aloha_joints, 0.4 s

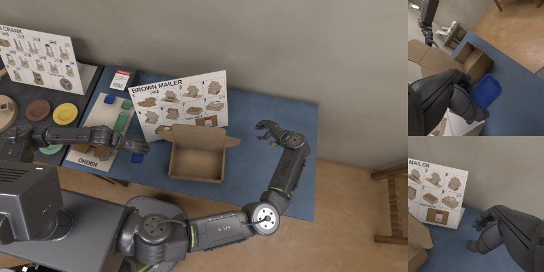R joints 51 66 -49 56 123 -65 -33, 548 -461 191, -7 50 -86, 97 25 7, 28, tips 13 19 104, 18 60 105, 4 60 105, -10 60 103, -23 62 92. L joints 47 43 -76 126 52 -57 -8, 361 24 108, 13 3 -99, -11 99 1, 47, tips 13 -9 105, 18 -68 105, 3 -69 105, -11 -69 102, -24 -65 92. Torso joints 783. Base. Camera 133 -323 1098, 35 8 -93, 25 -97 1
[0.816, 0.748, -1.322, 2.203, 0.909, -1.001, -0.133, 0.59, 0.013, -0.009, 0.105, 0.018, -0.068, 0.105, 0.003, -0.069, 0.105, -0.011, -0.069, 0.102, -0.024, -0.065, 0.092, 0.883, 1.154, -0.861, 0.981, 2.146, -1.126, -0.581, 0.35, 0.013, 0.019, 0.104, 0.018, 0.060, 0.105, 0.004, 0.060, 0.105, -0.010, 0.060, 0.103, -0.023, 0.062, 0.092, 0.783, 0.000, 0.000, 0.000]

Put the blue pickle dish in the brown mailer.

[0.844, 0.252, -1.360, 1.904, 0.722, -1.144, 0.059, 0.40, 0.013, -0.018, 0.105, 0.018, -0.064, 0.105, 0.003, -0.064, 0.105, -0.010, -0.068, 0.102, -0.024, -0.065, 0.092, 0.881, 1.155, -0.860, 0.983, 2.148, -1.125, -0.581, 0.35, 0.013, 0.020, 0.105, 0.018, 0.060, 0.105, 0.003, 0.060, 0.105, -0.010, 0.060, 0.103, -0.023, 0.062, 0.092, 0.783, 0.000, 0.000, 0.000]
